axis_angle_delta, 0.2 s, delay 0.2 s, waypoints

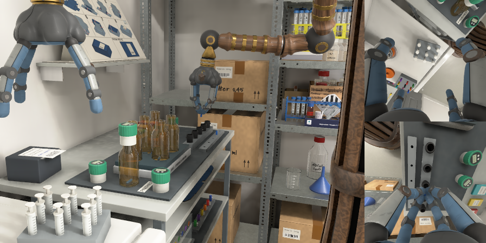R 532 -337 142, 9 3 -99, 87 -48 7, 3, tips 0 -12 178, 10 0 179, 0 11 179, -12 0 178. L 476 451 291, 0 0 -100, -1 -100 0, 195, tips 0 110 179, 110 0 179, 0 -110 179, -110 0 179. Base. Camera -71 910 398, 48 -85 -22, -87 -49 1

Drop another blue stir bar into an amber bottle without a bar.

right position: 2.7 9.5 4.0; rotation: 0.24 -0.79 0.57 5.0; gripper: 0.0; thumb: 0.0 0.9 -0.5; index: -1.5 0.0 -0.9; middle: 0.0 -1.4 -0.8; ring: 1.4 0.0 -0.8
left position: 0.0 0.0 0.0; rotation: 0.08 -0.12 0.99 0.6
base: 0.0 0.0 0.0
